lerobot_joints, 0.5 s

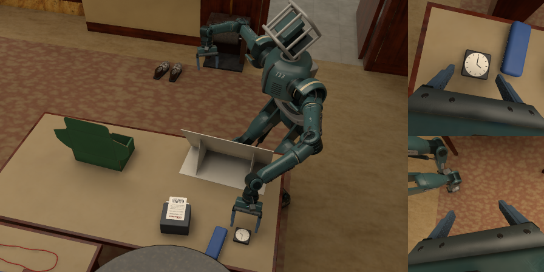R joints 113 104 -99 124 106 -95 -54, 289 -395 136, 6 27 -96, 97 -23 -1, 100. L joints 98 56 -120 59 -100 54 -121, 592 581 39, 33 38 -86, 74 -67 0, 94. Torso joints 313. Base. Camera 1151 1264 1470, -32 -62 -72, -90 43 2
{"right_j1.pos": 112.7, "right_j2.pos": 104.4, "right_j3.pos": -98.8, "right_j4.pos": 124.1, "right_j5.pos": 106.3, "right_j6.pos": -95.1, "right_j7.pos": -53.8, "right_grip.pos": 91, "left_j1.pos": 98.2, "left_j2.pos": 56.4, "left_j3.pos": -120.4, "left_j4.pos": 59.1, "left_j5.pos": -100.5, "left_j6.pos": 54.2, "left_j7.pos": -120.6, "left_grip.pos": 86, "t1.pos": 312.6, "forward.pos": 0.0, "left.pos": 0.0, "turn_left.pos": 0.0}

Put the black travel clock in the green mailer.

{"right_j1.pos": 112.7, "right_j2.pos": 104.3, "right_j3.pos": -98.8, "right_j4.pos": 124.1, "right_j5.pos": 106.3, "right_j6.pos": -95.1, "right_j7.pos": -53.7, "right_grip.pos": 91, "left_j1.pos": 92.4, "left_j2.pos": 52.8, "left_j3.pos": -119.1, "left_j4.pos": 50.4, "left_j5.pos": -96.9, "left_j6.pos": 50.1, "left_j7.pos": -124.9, "left_grip.pos": 86, "t1.pos": 312.5, "forward.pos": 0.0, "left.pos": 0.0, "turn_left.pos": 0.0}
